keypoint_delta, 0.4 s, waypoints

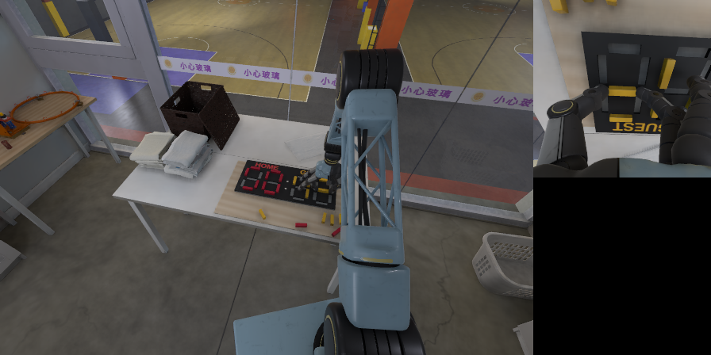R 270 885 759, 0 100 0, -97 0 24, 46, tips 0 -35 176, 30 110 168, 0 34 179, -30 110 168. Camera 929, 0 73 68, 100 0 0

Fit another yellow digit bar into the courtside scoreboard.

R500500500t500499500i500501500r500500500
